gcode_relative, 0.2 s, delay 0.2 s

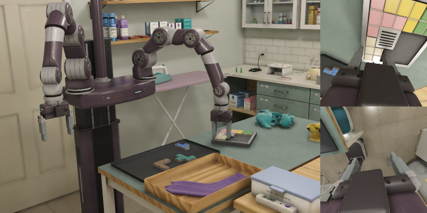R 323 -433 196, 0 0 -100, 0 -100 0, 94. L 449 336 35, 1 1 -100, 89 45 1, 59. Base. Camera 1657 -1014 656, -75 61 -25, 64 77 -4

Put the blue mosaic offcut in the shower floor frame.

T2 G91 G1 X-3.2 Y-8.2 Z15.4 A0.1 B0.1 C-1.5 S58.5
